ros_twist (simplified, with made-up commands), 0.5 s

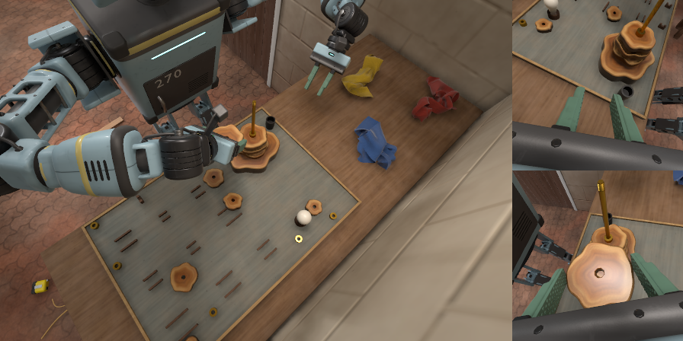R 416 -58 263, -31 63 -71, 90 44 1, 86. L 416 290 203, 19 -68 -70, -96 -27 0, 36. Base. Camera 706 -228 794, -29 29 -91, 64 76 4

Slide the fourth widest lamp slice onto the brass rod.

right_twist: {linear: {x: -0.041, y: 0.175, z: 0.113}, angular: {x: 0.00, y: 0.00, z: 0.00}}
right_gripper: {position: 0.076}
left_twist: {linear: {x: 0.000, y: 0.000, z: 0.000}, angular: {x: 0.00, y: 0.00, z: 0.00}}
left_gripper: {position: 0.036}
cmd_vel: {linear: {x: 0.000, y: 0.000}, angular: {z: 0.000}}
